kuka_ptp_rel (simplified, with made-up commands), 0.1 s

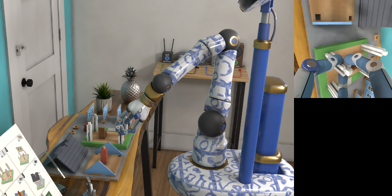R joints -50 -22 -30 142 -48 27 91, 425 53 92, 61 3 -79, 66 -58 49, 15, tips 0 -10 146, 9 6 146, -22 13 144. Torso joints 521. Base. Camera 316 1500 753, 1 -94 -34, -100 -2 3

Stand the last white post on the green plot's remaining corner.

PTP_REL {A1 -0.06, A2 -0.08, A3 0.00, A4 -0.09, A5 0.12, A6 0.16, A7 -0.12}
GRIP(44.1)
SET_thumb({thumb_x 0.0, thumb_y -8.6, thumb_z -0.5})
SET_index({index_x 7.8, index_y 3.9, index_z -0.5})
SET_middle({middle_x -4.9, middle_y 3.0, middle_z 0.8})
